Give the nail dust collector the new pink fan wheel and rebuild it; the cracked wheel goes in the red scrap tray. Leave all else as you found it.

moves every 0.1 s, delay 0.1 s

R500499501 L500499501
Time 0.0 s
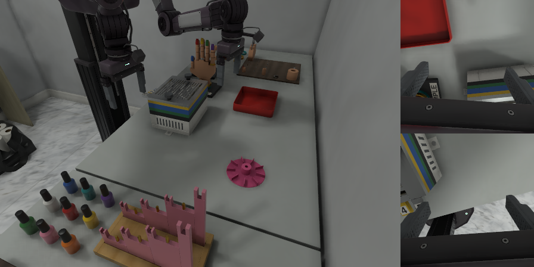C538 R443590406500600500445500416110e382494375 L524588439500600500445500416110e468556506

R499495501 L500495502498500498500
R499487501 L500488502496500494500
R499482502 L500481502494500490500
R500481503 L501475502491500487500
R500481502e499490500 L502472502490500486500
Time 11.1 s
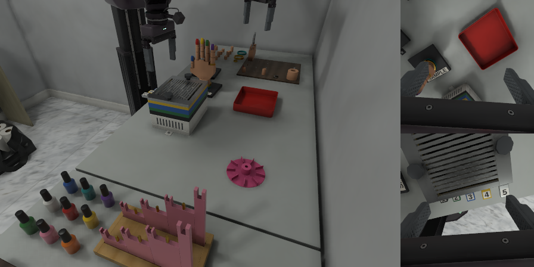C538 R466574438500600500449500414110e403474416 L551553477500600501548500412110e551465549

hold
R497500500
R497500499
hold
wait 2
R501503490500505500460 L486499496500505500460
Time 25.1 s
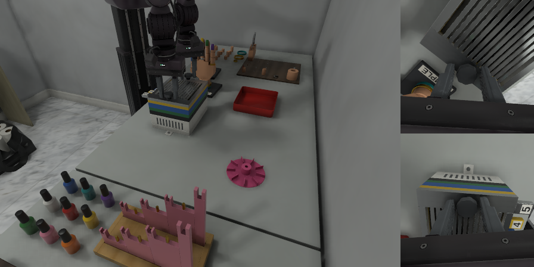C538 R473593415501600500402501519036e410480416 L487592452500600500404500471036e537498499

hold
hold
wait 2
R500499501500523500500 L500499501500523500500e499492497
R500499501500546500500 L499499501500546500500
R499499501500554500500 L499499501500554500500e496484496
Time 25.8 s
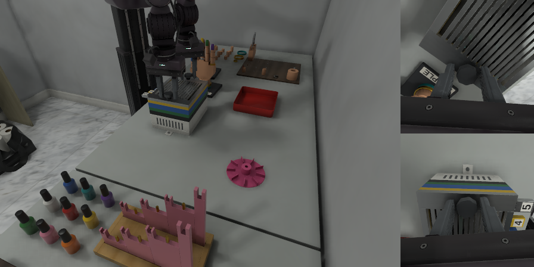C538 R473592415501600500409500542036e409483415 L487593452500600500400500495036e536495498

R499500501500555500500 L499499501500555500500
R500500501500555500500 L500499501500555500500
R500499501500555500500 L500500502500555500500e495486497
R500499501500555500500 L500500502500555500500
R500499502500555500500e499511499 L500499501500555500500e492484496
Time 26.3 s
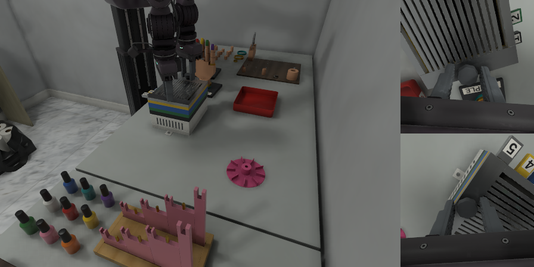C538 R473593414500600500490500600036e406491413 L487593452500600500445500584036e534487496

R499499502500555500500 L500499501500555500500
R499499501500555500500 L500499501500555500500
R500500501500555500500 L500499501500555500500e490483496
R500500501500555500500e503503500 L500499501500555501500e493490497
R499499501500554500500 L500499502500554500500e489485496
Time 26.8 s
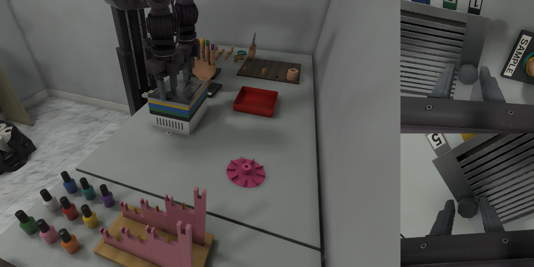C538 R473593415500600500581500558036e404495412 L487593452500600500545499589036e529479494

R500499502500554501500e504501500 L500500502500554500500
R499500502500555501500e504501501 L500499501500555500500e490489497
R500499501500555500500e503499501 L500499501500555501500e497498499
R500499501500555500500e502500500 L500499501500555501500e500500500
R500499502500555500500e502502500 L500499501499555500500e498498499
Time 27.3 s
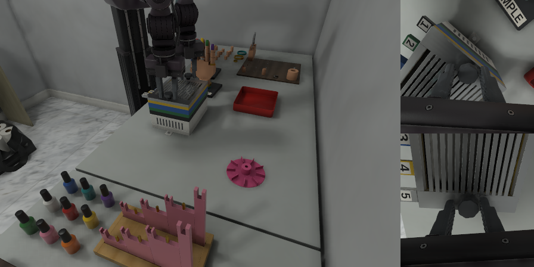C538 R473593414500600500592500460036e404495412 L487593452500600501600500506036e525473493

R500499502500555500500e503501500 L500500501499555500500e498499499
R500499501500555500500e503501501 L500499501500555500500e502503500
R500499501500555500500e503500501 L500499501500555500500e501502500
R500499501500555500500 L500499501500555500500e499500499
R500499502500555500500e503501500 L500500502500555500500e499501499
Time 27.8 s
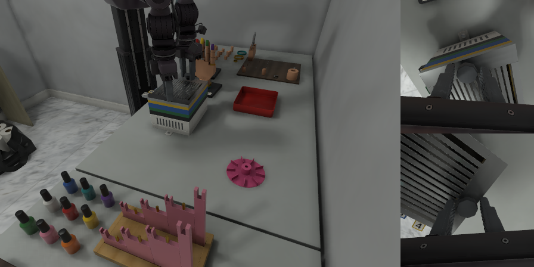C538 R473593414500600500511500401036e404496412 L487593452500600500556500417036e525472493

R499500502500555500500e503501500 L500499502500555500500e500501500
R500499501500554500500 L500499502500554500500e501502500
R500499501500550500464 L500499501500550500464
R500499501500532500500 L500500501500532500500
R499500501500512500500 L500500501500512500500
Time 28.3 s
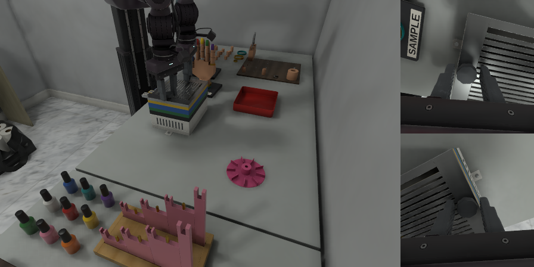C538 R473593415500600500425500434036e403499412 L487592452500600500463500407036e523471493

R500499501
R500499501500500500500
hold
hold
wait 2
R500499501500477500500e507485501 L499499500499477500500
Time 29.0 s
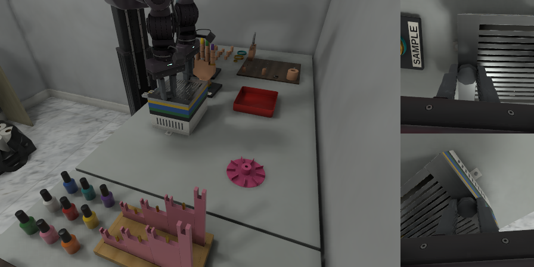C538 R473593415500600500421501438026e403499412 L487593452500600500459501409026e523471493

R500499501500454500500 L499499500499454500500
R500499501500446500500e508483502 L499499500499445501500
R500499501500445500500 L499499500499444500500
R500499501500445500500 L499499500499445500500
R500499501500445500500 L499499500499445500500
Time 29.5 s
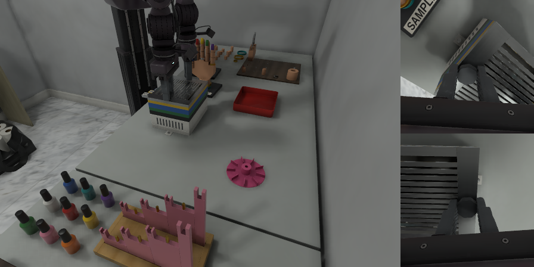C538 R473593415500600501495501400026e406490413 L487593452501600501542500409026e530480495

R500498501500444500500 L499499500499445500500
R500498502500445500500 L499499500499445500500
R500498502500445500500 L499499500499445500500e507514503
R500498502500445499500 L499499500499445500500
R500498502500445499500 L499499500499444499500
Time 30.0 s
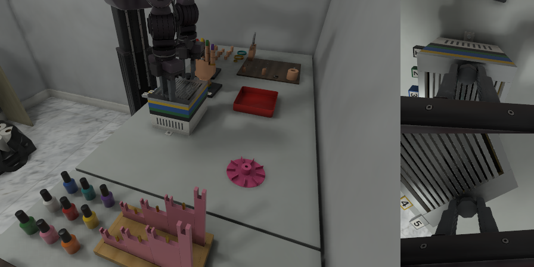C538 R473593414500600500584501446026e409484414 L487593452500600501600500490026e534488497

R500498502500445500500 L499499500499444499500
R500498502500445499500e503498501 L499499500500445499500
R499498502500445499500e500505499 L500499500500445499500
R499498502500445499500 L500499500500445499500e502510500
R499498502500445499500e500501500 L500499500500445499500e499501498
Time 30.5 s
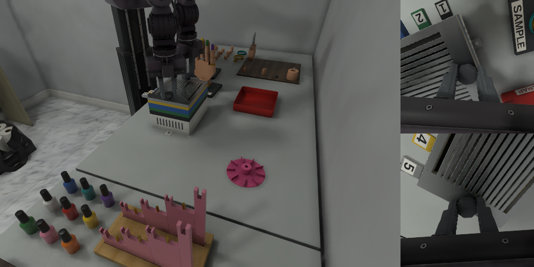C538 R473593414500600500589500546026e411481415 L487593452499600500558500581026e537496499

R499498502500445499500e499504499 L500499500500444499500e498499498
R499498502500446500500e500504499 L500499500500444499500e498498499
R499498502500445500500 L500499500500445499500
R499498502500445500500e502499501 L500499500500445500500e498499497
R499498502500445500500e501502500 L500499500500444500500
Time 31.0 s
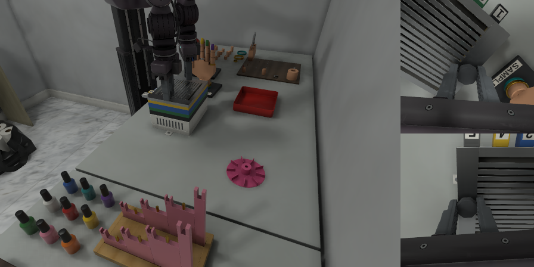C538 R473593414500600500505500600026e410481415 L487593452500600500459500591026e537496498

R499498501500445500500e501501500 L500499500500445500500e499500500
R499498501500445500500e501502500 L500499500500445500500e499499498
R499498501500445500500e500504499 L500499500500445500500e499498499
R499498501500446500500e501501500 L499499500500445500500e499500498
R499498501500450500510 L499499500500449500510
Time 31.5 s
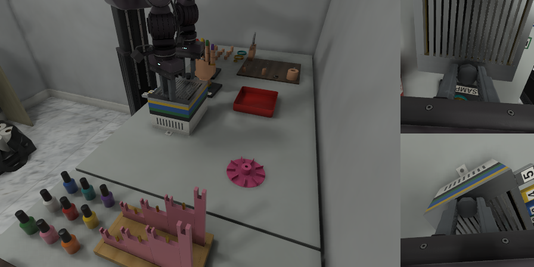C538 R473593415500600500416500555026e410482415 L487592452500600500401500511026e537496498

R499498501500468500500 L499499500500468500500
R499498501500488500500 L499499501500488500500
hold
L500499501
L500499501
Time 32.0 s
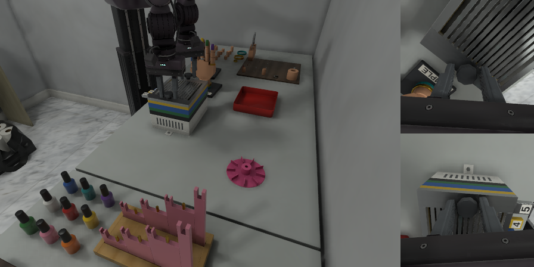C538 R473592415500600500402500519036e411480416 L487592452500600500404500472036e537498499

hold
hold
hold
R500500501500523500500 L500500501499523500500e499492498
R500500501500546500500 L499500502499546500500
R500499501500554500500 L499499502500554500500
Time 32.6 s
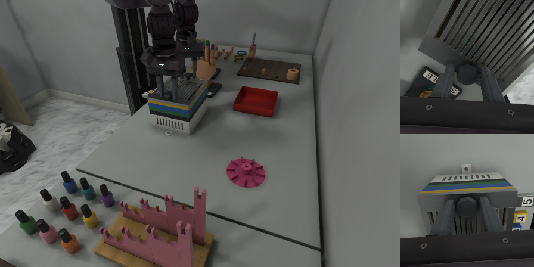C538 R473592415500600500414500551036e410482415 L487592452500600500400500506036e537494498

R499499501500555500500 L500499501500554500500e496486497
R499499501500555500500 L500499501500555500500
R499500502500555501500 L500499502500555500500
R500499501500555501500 L500499501500555500500e493483496
R500499501499554500500 L500500501500555500500
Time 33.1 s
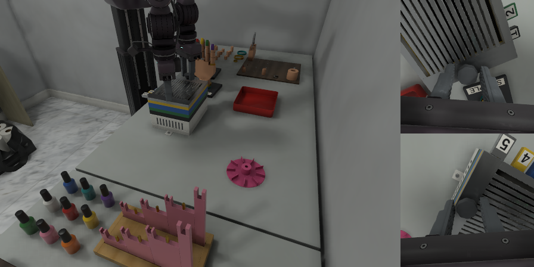C538 R473592415500600501501499600036e406491413 L487592452500600500454500589036e534486496

R500499501499555500500 L500499501500555500500
R499500501500555500500 L500499502500555501500e491485496
R500500502500555500500 L500499502500555501500
R500499502500555500500e502501500 L500500502500555500500
R500499501500555500500 L499500501499555500500
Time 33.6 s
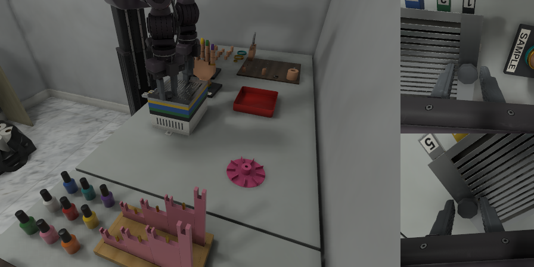C538 R473593415500600500587500549036e404496412 L487593452500600501554499584036e529478494

R500499501500555500500e503497500 L500499501499555501500
R499500502500555500500 L500499501500554500500e491490497
R501498501500555500500e503500501 L500499502500554500500e493495498
R499500501500555501500e504500501 L500500502500555500500e498500499
R500499501500554500500e504498501 L501499501500555501500e498499499
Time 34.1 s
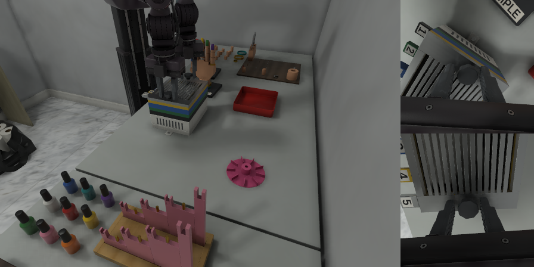C538 R473592414500600500586500450036e404496412 L487593452500600501600500496036e525473493

R500500502500554500500e502500500 L501499501500555501500e499500499
R500499502500555500500e502503500 L500499501499555500500e502504500
R500499502500556500500e503501500 L499500501499555500500e501502500
R499500501500555500500 L500500501500555500500e499501499
R500499501500554500500e503501500 L500499502500555500500e499501499
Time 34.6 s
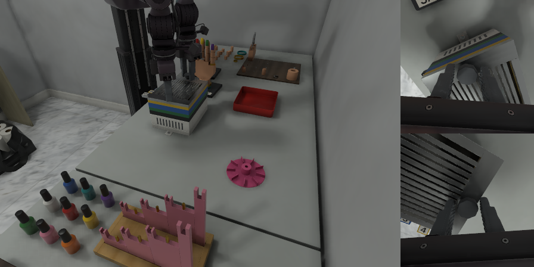C538 R473593415501600500500500400036e404496412 L487593452500600501546500411036e525473493

R499499501501555500500e503501500 L500499502500554501500e500501500
R500498501500555500500e503500500 L500499501500554501500e501502500
R500500502500550500464e502501499 L500500501500550500464
R500499502500531500500 L500500501500532500500
R499499501500512500500 L500499501500512500500
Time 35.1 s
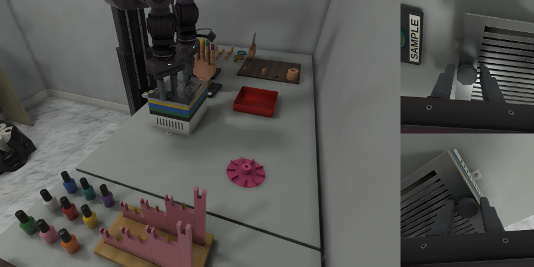C538 R473593415500600500423501437036e404496412 L487593452500600500461500408036e523471493

L500499502
hold
L500499502500500500500
hold
hold
